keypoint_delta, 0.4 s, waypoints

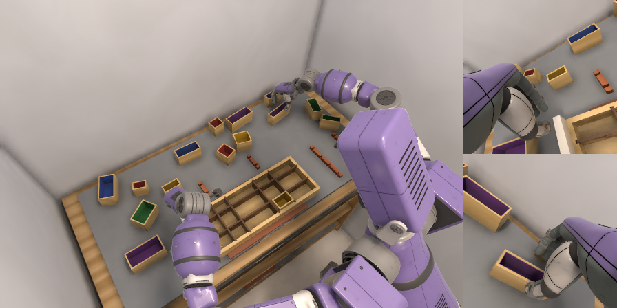R 220 993 986, 1 100 -1, -66 1 75, 47, tips 15 16 124, 24 78 125, 6 78 125, -10 40 66. L -154 919 441, 1 100 0, 69 -1 -72, 14, tips 14 -28 124, 21 -56 125, 4 -57 126, -10 -40 66. Base. Camera 1104, 0 81 58, 100 0 0

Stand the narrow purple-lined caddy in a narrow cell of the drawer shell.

R499536502503500499498500506t500500500i500500500m500500500r500500501 L500500500503500496497500503t500500501i500500500m500500499r500501500 B500500500
